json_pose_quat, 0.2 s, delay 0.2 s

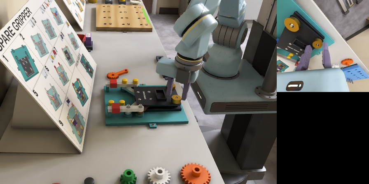R 359 416 913, 0 0 -100, -85 52 0, 31. Camera 583 1030 1337, -14 -82 -55, -99 12 7
{"arm": {"position": [0.359, 0.416, 0.913], "rotation": [0.001, 0.489, -0.872, 0.002], "gripper": 0.031}}

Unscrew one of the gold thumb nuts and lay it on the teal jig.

{"arm": {"position": [0.369, 0.423, 0.913], "rotation": [0.001, 0.087, -0.996, 0.000]}}
